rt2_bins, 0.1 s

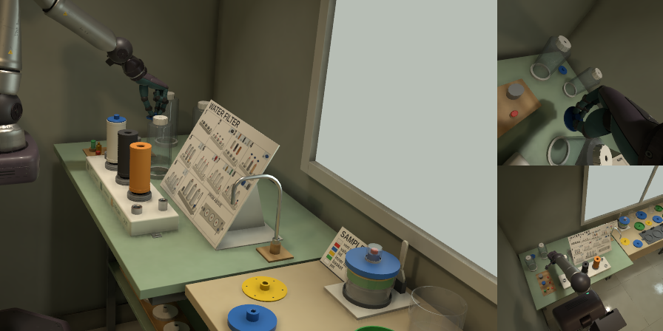R 532 94 178, 8 -14 -99, 96 29 3, 8, tips 14 36 124, 24 59 126, 6 58 125, -10 41 57, -22 41 52. Base. Camera -124 -1733 744, 45 82 -35, 89 -46 8

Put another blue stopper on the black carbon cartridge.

0 124 121 145 128 128 148 255 128 128 128 128 128 128 128 128 128 128 129 127 128 128 128 128 128 128
